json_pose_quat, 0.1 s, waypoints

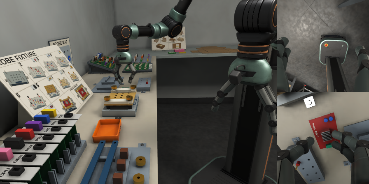R 435 -421 72, 0 0 -100, 55 -84 0, 33, tips 0 -26 145, 12 25 147, -12 25 147. L 484 182 114, 0 0 -100, 0 -100 0, 126, tips 0 75 145, 12 -74 147, -12 -74 147. Base. Camera 941 367 348, -56 -75 -35, -79 61 -5
{"right": {"position": [0.435, -0.421, 0.072], "rotation": [0.001, 0.958, 0.286, 0.002], "gripper": 0.033, "thumb": [0.000, -0.026, 0.145], "index": [0.012, 0.025, 0.147], "middle": [-0.012, 0.025, 0.147]}, "left": {"position": [0.484, 0.182, 0.114], "rotation": [0.000, -1.000, 0.000, 0.001], "gripper": 0.126, "thumb": [0.000, 0.075, 0.145], "index": [0.012, -0.074, 0.147], "middle": [-0.012, -0.074, 0.147]}, "base": [0.000, 0.000, 0.000]}

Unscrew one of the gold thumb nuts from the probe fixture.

{"right": {"position": [0.447, -0.380, 0.093], "rotation": [-0.003, 0.999, -0.043, -0.001], "gripper": 0.034, "index": [0.012, 0.025, 0.146]}, "left": {"position": [0.485, 0.183, 0.114], "rotation": [0.000, -1.000, 0.000, 0.000]}, "base": [0.000, 0.000, 0.001]}
